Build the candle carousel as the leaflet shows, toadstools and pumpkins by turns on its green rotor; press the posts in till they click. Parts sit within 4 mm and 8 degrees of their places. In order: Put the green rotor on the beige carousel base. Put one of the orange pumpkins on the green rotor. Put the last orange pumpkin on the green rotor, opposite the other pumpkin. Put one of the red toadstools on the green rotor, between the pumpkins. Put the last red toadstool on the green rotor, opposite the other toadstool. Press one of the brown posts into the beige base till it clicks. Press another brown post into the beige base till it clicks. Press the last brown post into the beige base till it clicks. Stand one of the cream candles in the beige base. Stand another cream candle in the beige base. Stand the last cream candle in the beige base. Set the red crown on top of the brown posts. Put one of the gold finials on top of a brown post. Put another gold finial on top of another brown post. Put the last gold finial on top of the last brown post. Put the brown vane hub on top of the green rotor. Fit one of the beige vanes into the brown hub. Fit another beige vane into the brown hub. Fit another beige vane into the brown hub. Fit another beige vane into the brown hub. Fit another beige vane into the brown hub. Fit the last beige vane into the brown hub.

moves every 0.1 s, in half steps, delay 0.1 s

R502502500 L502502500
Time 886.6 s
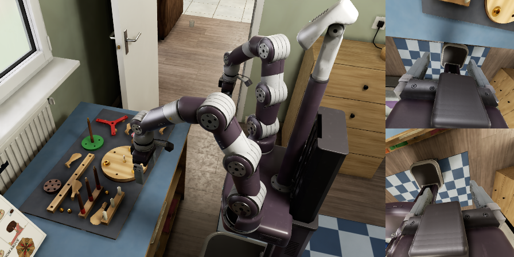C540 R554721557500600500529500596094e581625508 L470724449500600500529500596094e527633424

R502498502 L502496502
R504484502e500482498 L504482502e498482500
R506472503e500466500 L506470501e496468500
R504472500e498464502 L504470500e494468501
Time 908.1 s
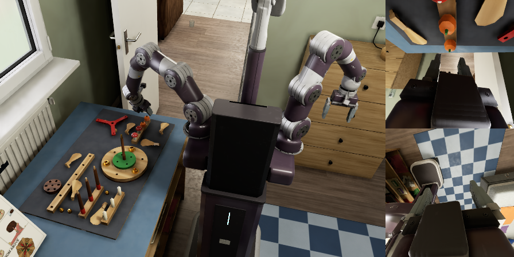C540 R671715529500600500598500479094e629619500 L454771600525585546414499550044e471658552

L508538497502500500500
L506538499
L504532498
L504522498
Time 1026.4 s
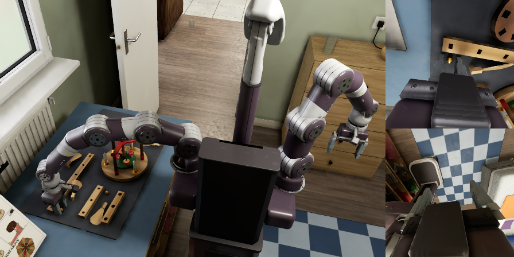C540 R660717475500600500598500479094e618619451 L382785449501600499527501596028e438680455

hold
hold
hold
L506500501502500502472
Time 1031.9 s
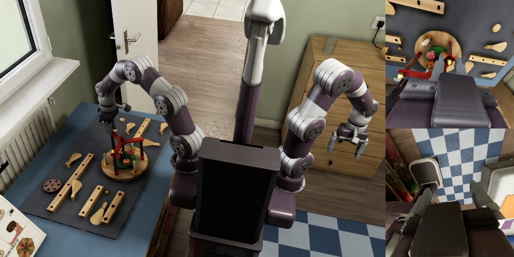C540 R660717476500600500598500479094e618619451 L421748532499600500527501596028e470644499

hold
L504488498
L504468498
L503458488
L501462474
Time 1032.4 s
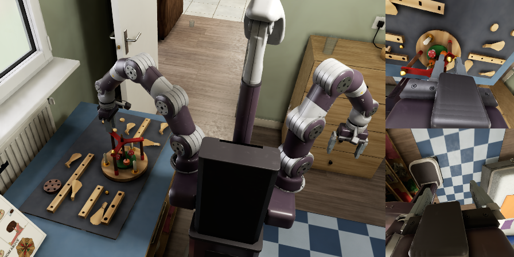C540 R660717476500600500598500479094e618619451 L421744531499600500527501596028e471642498

L497472453
L492486429
L488508408498500500500
L485528396
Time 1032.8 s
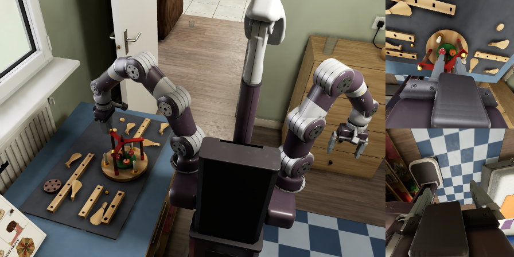C540 R660717476500600500598500479094e618619451 L419739519499600500527500596028e473637491

L485546394498500498500
L489560396498500496500
L495568401497500494500
L501576403495500493500
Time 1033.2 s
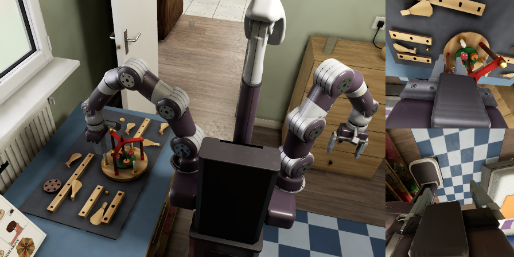C540 R660717475500600500598500479094e618619451 L416750497502600499527500596028e467639482

L510582411495500493500
L521586420497500492500
L529582435497500492500
L533574453496500496500
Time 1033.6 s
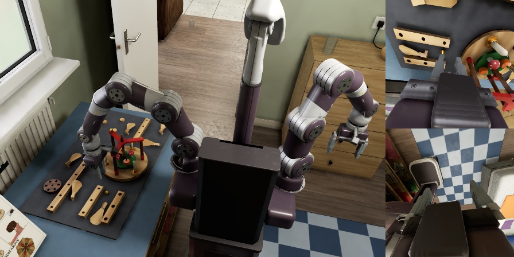C540 R660717475500600500598500479094e618619451 L419767478509600497527500596028e457648474

L529560471498500498500
L522544482
L513524491498500500500
hold
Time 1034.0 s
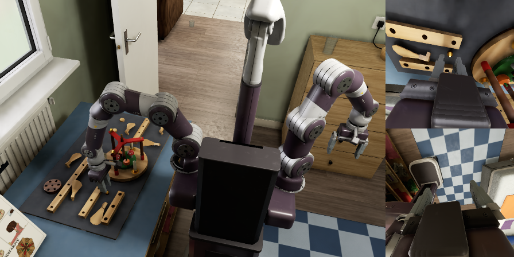C540 R660717475500600500598500479094e618619451 L423779473511599497527500596028e452656471

L504502500
hold
hold
L502518500
L502534502502500502500
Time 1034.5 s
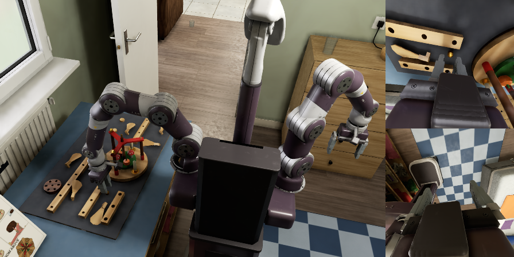C540 R660717475500600500598500479094e618619451 L424779473511599496527501596028e452657471

L502536502
L502526500
L504514500
hold
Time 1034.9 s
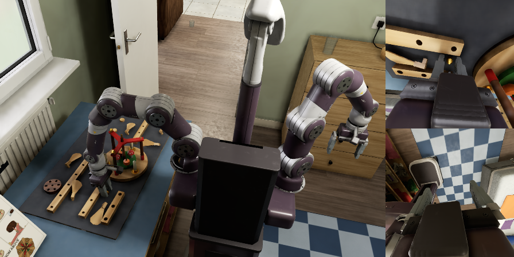C540 R660717475500600500598500479094e618619451 L423786473511599497527500596028e449663472

L504500498
hold
hold
hold
L504500500500500500472
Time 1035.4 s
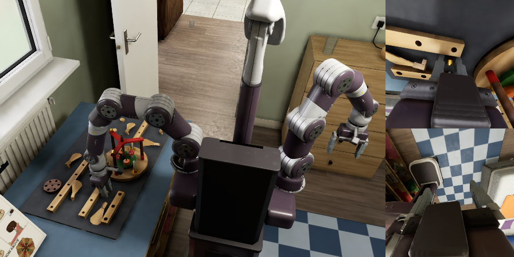C540 R660717475500600500598500479094e618619451 L423787473511599497527500596028e449663472

hold
hold
hold
L504490498
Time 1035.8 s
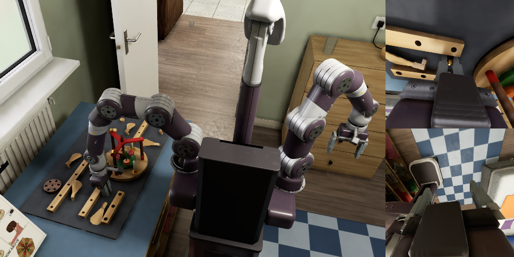C540 R660717475500600500598500479094e618619451 L424787473511599497527500596014e449663472

L504474498
L510452501
L522434502
L531416507
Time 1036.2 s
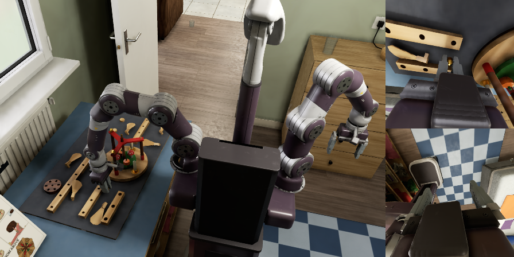C540 R660717475500600500598500479094e618619451 L425779473510599497527500596014e452658471

L538404516
L545402529
L554408544
L560422561
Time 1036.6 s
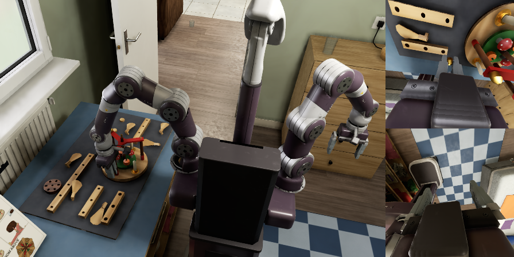C540 R660717475500600500598500479094e618619451 L433758478509599496527501596014e465642473

L560436575
L561450587
L560462595
L558470599
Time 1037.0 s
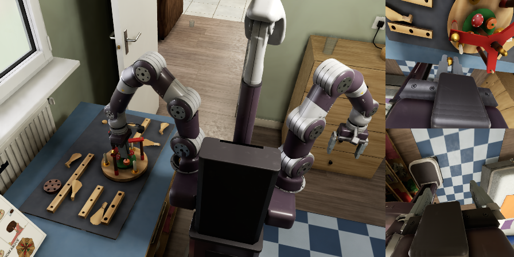C540 R660717475500600500598500479094e618619451 L445745495510599496527502596014e481631478

L552476598
L543484587
L532492574
L520500557
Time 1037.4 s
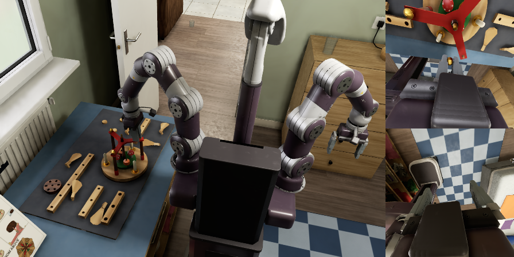C540 R660717476500600500598500479094e617619451 L454741515510599496527501596014e488629486

L512510538
L506512523
hold
hold
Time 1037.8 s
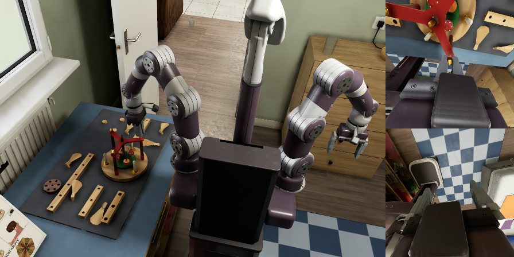C540 R660717476500600500598500479094e618619451 L456742522511599496527501596014e488631491

hold
hold
hold
L504504498
L504510498500500498500
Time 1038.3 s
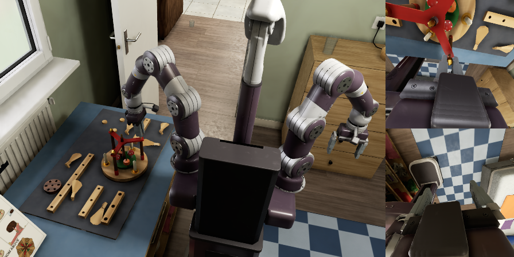C540 R660717476500600500598500479094e618619451 L456742522511599497527500596014e488631491

L504510498
L504510498
L504510498
L504510500
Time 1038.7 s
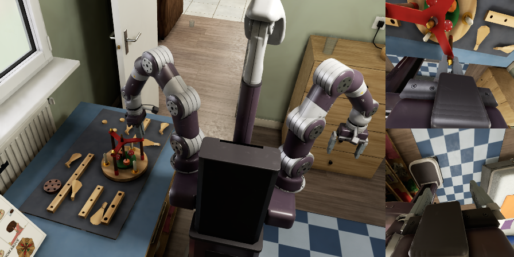C540 R660717476500600500598500479094e618619451 L456745522512599497527500596014e486632492

L504510500
L504510498
L502508498
L502508500
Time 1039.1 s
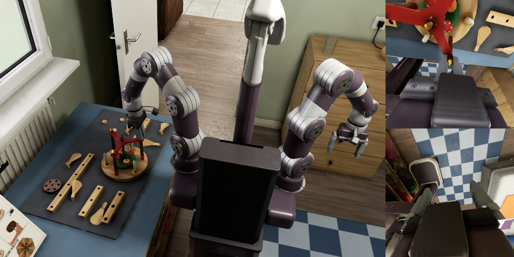C540 R660717476500600500598500479094e618619451 L456747522512599497527500596014e485633493

hold
R504504496 L502502498
L504502498
hold
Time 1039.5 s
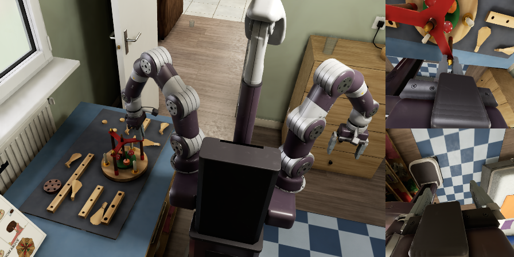C540 R660718475500600500598500479094e618619451 L456747522512599497527500596014e485634493

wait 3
L504502498500500500540
L504502498498500500540
L504500500498500500540
L504500500500500500533
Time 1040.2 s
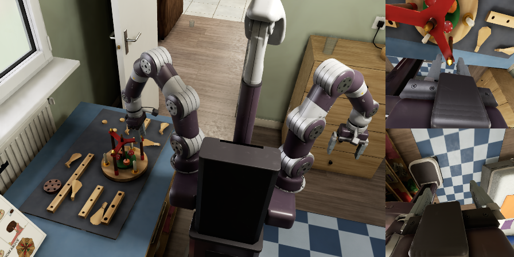C540 R660718475500600500598500479094e618619451 L456748522512599496527500596053e485634493

hold
L504500498
L504498498
L504484498
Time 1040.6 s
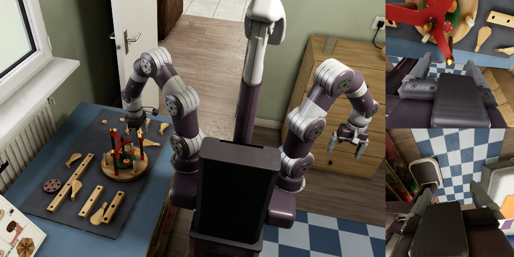C540 R660718475500600500598500479094e618619451 L456747522512599496527500596086e485634493

L502468500
L486462496
L465468490
L437476483
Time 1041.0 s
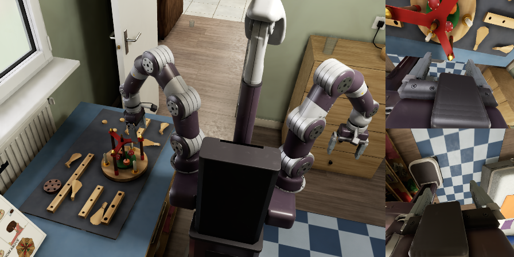C540 R660718475500600500598500479094e618619451 L454741521512599497527500596086e487631491

L414482477
L399492469500500502500
L391506462499500506500
L388522458501500510500
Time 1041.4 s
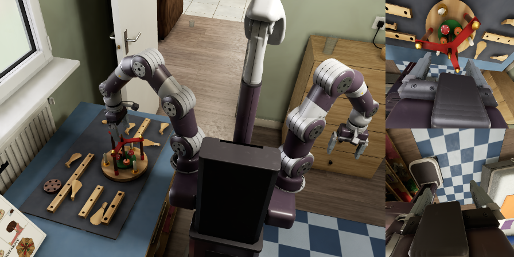C540 R660718475500600500598500479094e618619451 L433738516512599497527500596086e479633488

L390538454502498514500
L395552450504498519500
L401560449504498523500
L405564447504498523500
